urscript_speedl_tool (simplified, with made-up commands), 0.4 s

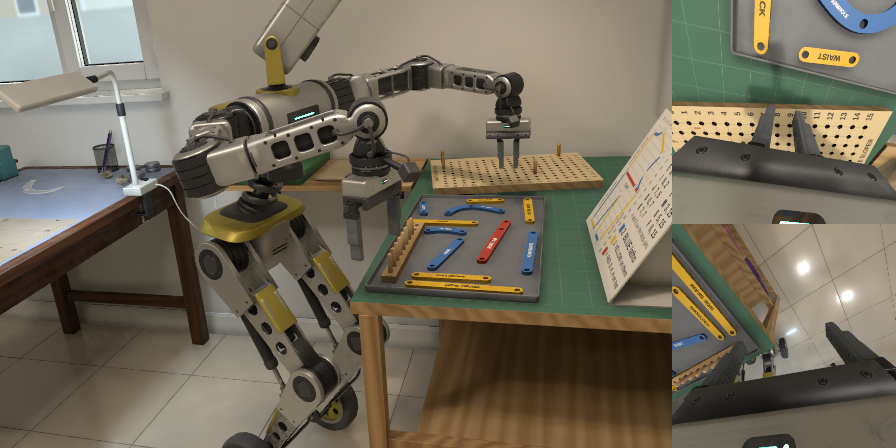R 34 401 1004, 0 100 0, -57 0 -82, 110. L 424 475 1664, 1 100 1, -95 1 31, 26. Base. Camera 564, -3 34 94, 100 9 0

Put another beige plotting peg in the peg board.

right: speedl(in_tool([0.000, 0.000, 0.000, 0.00, 0.00, 0.00]), a=5)
right: rq_move(0)
left: speedl(in_tool([0.215, 0.114, -0.002, 0.00, 0.00, 0.00]), a=5)
left: rq_move(196)
set_base([0.000, 0.000, 0.000])
